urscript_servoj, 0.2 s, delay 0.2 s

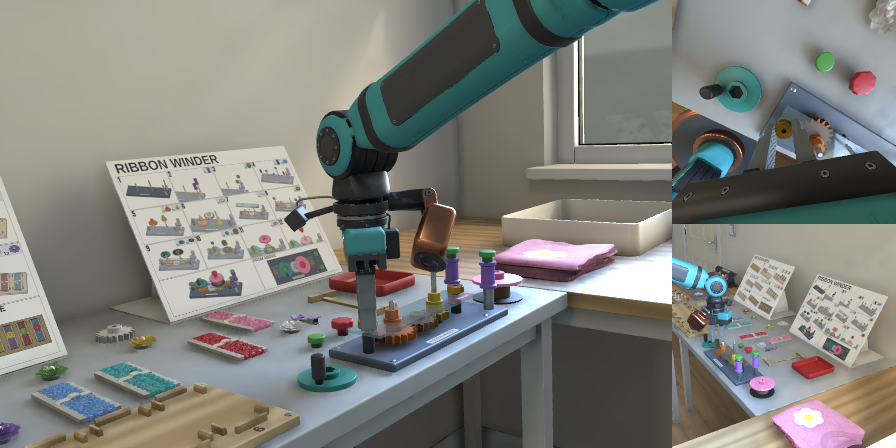R joints 9 -7 120 0 67 122, 552 -83 59, 0 0 -100, 75 -66 0, 22. Camera -60 538 311, 72 -68 -15, -69 -72 -6
servoj([0.1649, -0.1188, 2.0901, -0.0034, 1.1713, 2.1291])
rq_move(204)

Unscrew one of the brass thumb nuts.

servoj([0.1640, -0.1199, 2.0913, -0.0050, 1.1683, 1.1536])
rq_move(255)
